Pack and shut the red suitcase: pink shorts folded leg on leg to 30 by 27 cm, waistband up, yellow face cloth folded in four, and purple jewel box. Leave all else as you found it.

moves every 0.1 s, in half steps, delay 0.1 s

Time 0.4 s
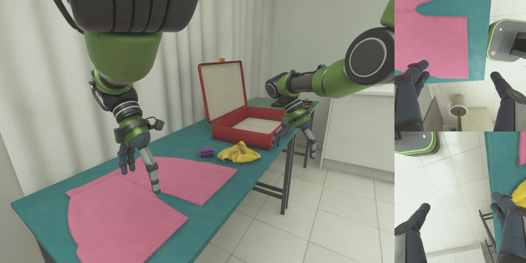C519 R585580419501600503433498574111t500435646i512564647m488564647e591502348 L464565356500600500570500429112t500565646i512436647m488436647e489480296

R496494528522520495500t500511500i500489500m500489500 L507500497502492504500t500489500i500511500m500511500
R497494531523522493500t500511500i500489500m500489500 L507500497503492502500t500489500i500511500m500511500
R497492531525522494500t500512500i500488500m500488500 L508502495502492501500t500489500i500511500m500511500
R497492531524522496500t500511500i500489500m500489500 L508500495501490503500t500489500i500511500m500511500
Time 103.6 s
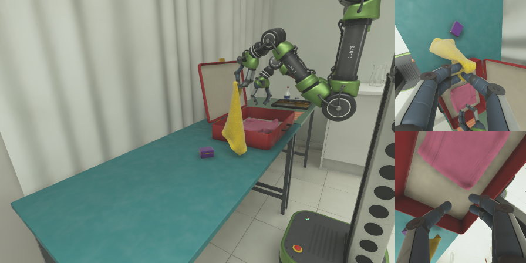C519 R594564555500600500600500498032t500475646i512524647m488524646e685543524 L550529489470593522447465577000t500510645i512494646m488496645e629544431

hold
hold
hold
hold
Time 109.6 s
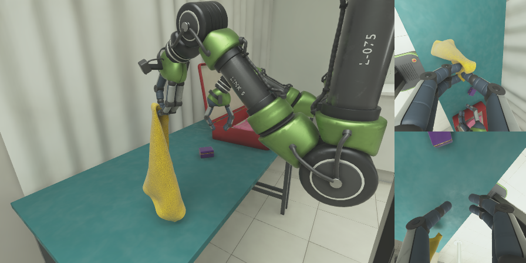C519 R521564445500600500600500500032t500475646i512524647m488524646e613543417 L478529379470593522445465576000t500510645i512494646m488496645e558544323

hold
hold
hold
hold
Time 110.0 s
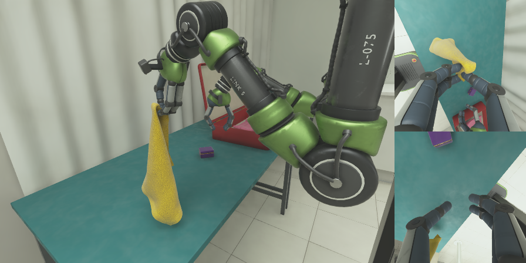C519 R521564445500600500600500500032t500475646i512524647m488524646e613543417 L478529379470593522445465576000t500510645i512494646m488496645e558544323

hold
hold
hold
hold
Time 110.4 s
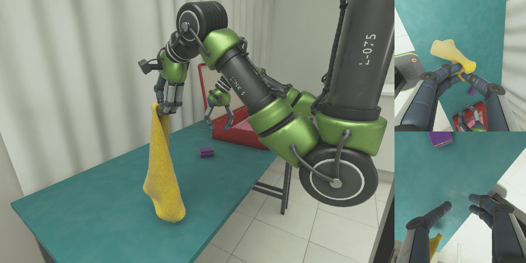C519 R521564445500600500600500500032t500475646i512524647m488524646e613543417 L478529379470593522445465576000t500510645i512494646m488496645e558544323

R503498499502496501500t500494500i500506500m500506501 L500498504500502500500
R503496499502494504500t500489500i500510500m500510501 L497496512499506502500
R503494499506490506500m500510500 L495496520497508501500
R501492498506486509500t500494500 L492496524497510501500
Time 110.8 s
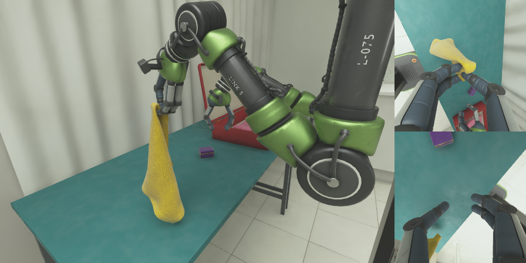C519 R521564445499600501600501502045t500468646i512530647m488530647e613543417 L478529380470593522446465577000t500510645i512494646m488496645e557544323

R501490498508482510500 L492496528497512501500
R501490498508480510500m500501500 L490494531496514502500
R500488500510478511500 L487494536496516502500
R500488500510478511500 L486494538494518501500
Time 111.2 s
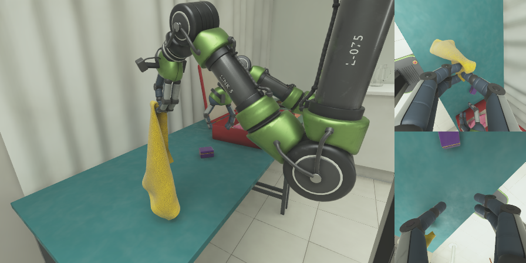C519 R521563445494600505599506512052t500465646i512534647m488534647e615544416 L476528385471593522452466581000t500510645i512494646m488496645e553544326

R500488500510476514500 L485494543494520501500m500522487
R500488500510474514500 L486494545494520501500
R499488502512472515500 L485492547493522503500
R499486502514470516500 L485494547494522501500
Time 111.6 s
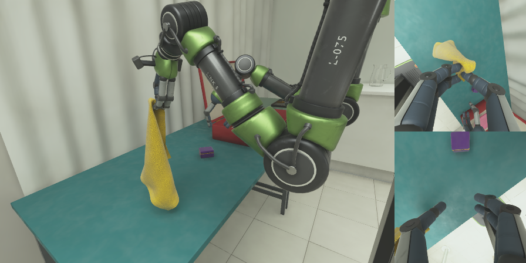C519 R521561446486599509596511526052t500465646i512534647m488535647e618544415 L473528392473594521461469587000t500510644i512494646m488496645e546543331

R497488501514468516500 L484494549493524503500
R497488501514468516500 L483494550494524501500
R494488501513468517500 L483494550493524503500
R493488503514466518500 L483496550492524502500
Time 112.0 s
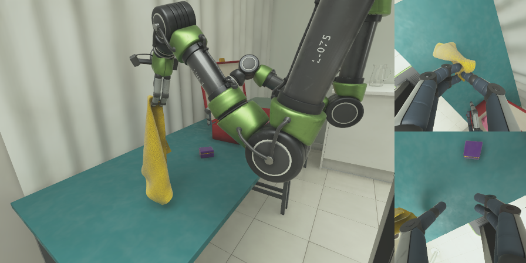C519 R520559446475596513588517544052t500465646i512534647m488535647e620544414 L470527400475594521473472592000t500510644i512494646m488496645e539541336

R493488503514466518500 L484498552492526502500
R493488503516466517500 L484498552492526502500i500525486
R493490500517468518500 L484498552493528503500
R491490499522470518500 L485496550493528503500
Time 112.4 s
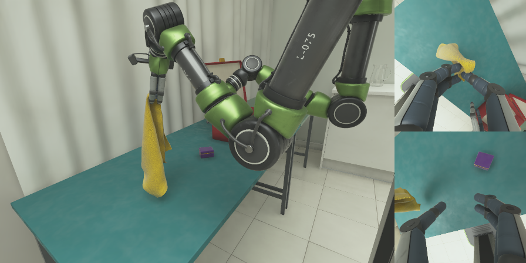C519 R518557447463592515576520562052t500465646i512534647m488535647e622544413 L467527409477595520487477596000t500510644i512494646m488496645e533538342

R489492498523472519500 L487498548495530504500
R485490498525474520500 L487498548495530504500
R482492496525476520500 L488500546495528504500
R478492493525476520500 L488498546493528503500
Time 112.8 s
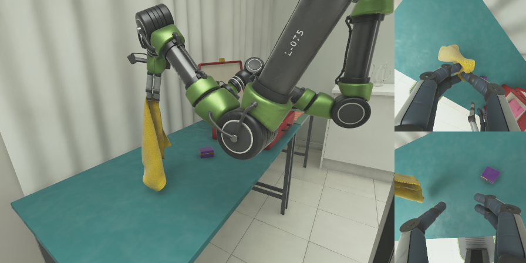C519 R515555447450585520563519575052t500465646i512534647m488535647e625544411 L465527417478595520504480598000t500510644i512494646m488496645e527535348

R476494492523476519500 L488500542493528503500
R474494493523476519500 L488498542493528503500
R474494493522478518500 L490500539495526504500
R473494490520478517500 L491500537495524504500
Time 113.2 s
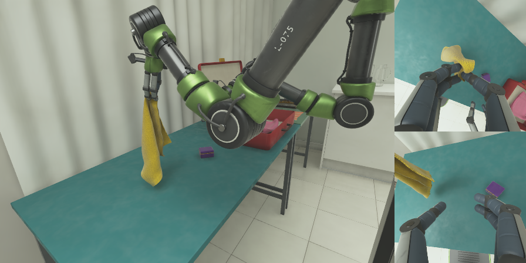C519 R511554446439575523550514585052t500465646i512534647m488535647e626544411 L462527425480596520519484597000t500510644i512494646m488496645e522531353

R473494490521480515500 L492500535496522502500
R473496490519480514500 L493500534496522502500
R475496491518482513500 L494500529494520501500
R476498492516484512500 L493500526496520502500
